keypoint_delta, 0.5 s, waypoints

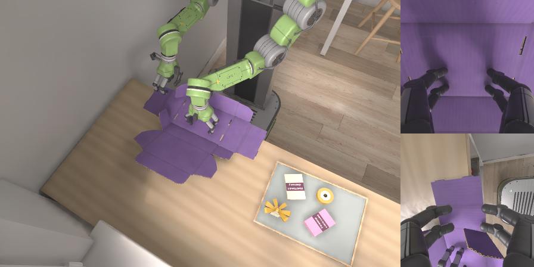R -203 1003 706, -17 96 -23, 54 29 79, 47, tips 18 -32 130, 18 31 130, -18 31 130, -18 -32 130. L -55 1038 545, -1 100 0, 87 1 -50, 72, tips 18 44 147, 18 -44 147, -18 -44 146, -18 44 146. Base. Camera 1055, -6 90 43, 100 6 0

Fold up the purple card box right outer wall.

R484529537443483528462496491i500500500m500500500r500500501 L502511502498500504506501501t500500500i500501500m500501500r500498502 B500500500
